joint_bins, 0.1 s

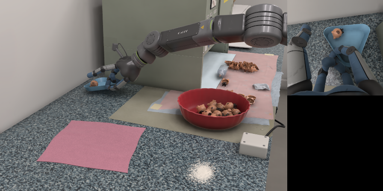R joints 153 -78 125 55 -82 -33 -87, 844 62 785, 72 11 -68, -49 -61 -62, 50, tips 0 -86 147, 7 1 143, 0 -21 94, -5 1 143. Camera 265 1144 1256, 34 -86 -39, -93 -38 1

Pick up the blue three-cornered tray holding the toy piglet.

118 130 117 134 117 125 154 83 128 128 128 128 128 128 128 128 128 128 128 128
